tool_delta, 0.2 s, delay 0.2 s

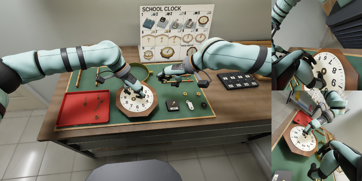R 135 388 312, 0 100 0, -91 -1 42, 18, tips 14 19 90, 14 61 91, 5 36 62. L -2 431 279, 0 100 0, -91 1 42, 18, tips 14 -18 91, 14 -60 92, 5 -36 62. Base. Head -5 46. Camera 521, 1 81 58, 100 -1 0

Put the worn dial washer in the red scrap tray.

R500500500500500500501t500499499i500500500m501500500 L499500515500500500499t500499500i500500500m500500500 B500500500
